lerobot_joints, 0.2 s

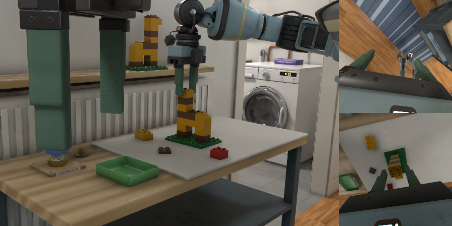R joints 134 74 -94 95 -86 99 -127, 484 -482 950, 0 0 -100, -53 -85 0, 48. L joints -5 127 49 107 120 -87 42, 464 317 1042, 0 0 -100, 0 -100 0, 110. Torso joints 354. Base. Camera 354 602 1103, 16 -97 -20, -99 -16 3
{"right_j1.pos": 133.8, "right_j2.pos": 74.2, "right_j3.pos": -93.5, "right_j4.pos": 95.4, "right_j5.pos": -85.8, "right_j6.pos": 98.6, "right_j7.pos": -126.8, "right_grip.pos": 44, "left_j1.pos": -5.4, "left_j2.pos": 127.0, "left_j3.pos": 49.1, "left_j4.pos": 107.2, "left_j5.pos": 119.6, "left_j6.pos": -87.2, "left_j7.pos": 42.2, "left_grip.pos": 100, "t1.pos": 353.9, "forward.pos": 0.0, "left.pos": 0.0, "turn_left.pos": 0.0}

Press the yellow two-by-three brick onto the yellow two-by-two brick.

{"right_j1.pos": 134.4, "right_j2.pos": 73.9, "right_j3.pos": -93.0, "right_j4.pos": 95.1, "right_j5.pos": -85.6, "right_j6.pos": 99.8, "right_j7.pos": -126.9, "right_grip.pos": 44, "left_j1.pos": -5.4, "left_j2.pos": 127.0, "left_j3.pos": 49.1, "left_j4.pos": 107.2, "left_j5.pos": 119.6, "left_j6.pos": -87.2, "left_j7.pos": 42.2, "left_grip.pos": 100, "t1.pos": 353.9, "forward.pos": 0.0, "left.pos": -0.2, "turn_left.pos": 0.0}
